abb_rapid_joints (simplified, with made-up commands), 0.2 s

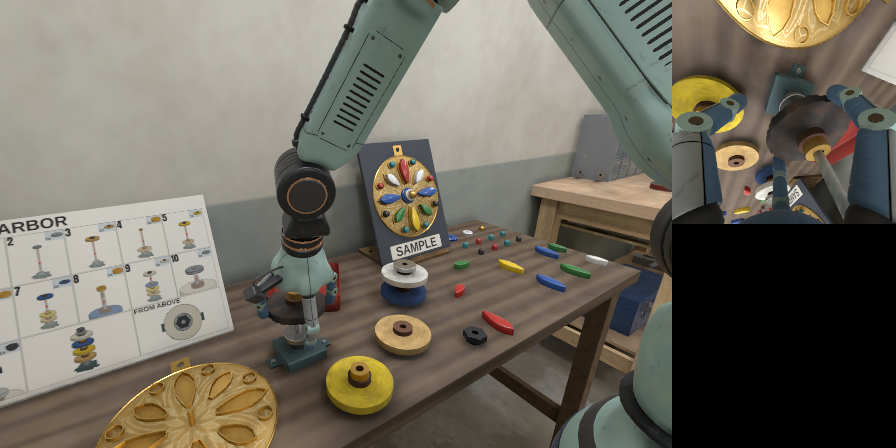R joints -37 24 119 -40 25 82, 379 245 109, 25 -5 -97, 95 -17 26, 106, tips 0 -55 149, 58 26 147, -59 25 147. Torso joints 263. Base. Camera -69 425 440, 82 -46 -33, -49 -87 -1
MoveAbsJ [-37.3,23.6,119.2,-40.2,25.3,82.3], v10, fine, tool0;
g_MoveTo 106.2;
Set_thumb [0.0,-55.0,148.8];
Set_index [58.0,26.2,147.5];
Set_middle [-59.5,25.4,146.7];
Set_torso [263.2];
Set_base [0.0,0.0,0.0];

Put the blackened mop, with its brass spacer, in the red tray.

MoveAbsJ [-38.2,18.4,118.8,-36.0,30.1,77.8], v300, fine, tool0;
g_MoveTo 91.2;
Set_thumb [0.0,-55.1,148.4];
Set_index [36.9,21.1,147.9];
Set_middle [-36.4,20.9,147.2];
Set_base [-0.1,0.0,0.0];
